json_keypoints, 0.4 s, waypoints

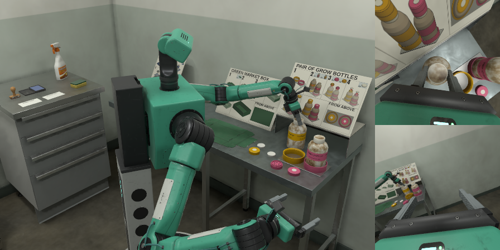R 273 -616 266, 94 32 -7, 31 -94 -12, 110. L 755 102 156, 36 -11 -93, -29 -96 -1, 49. Base. Camera -286 -1327 968, 27 86 -44, 95 -31 -2
{"right": {"points": [159.5, -654.6, 274.2, 252.5, -554.8, 273.4, 293.1, -677.3, 257.8]}, "left": {"points": [711.8, 114.3, 266.7, 745.4, 68.9, 155.4, 765.3, 134.4, 155.7]}, "base": [0.0, 0.0, 0.000]}

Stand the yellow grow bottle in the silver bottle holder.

{"right": {"points": [159.9, -654.8, 273.9, 252.9, -554.9, 273.1, 293.5, -677.4, 257.7]}, "left": {"points": [710.5, 113.0, 277.3, 746.4, 74.5, 166.2, 762.1, 126.1, 166.4]}}
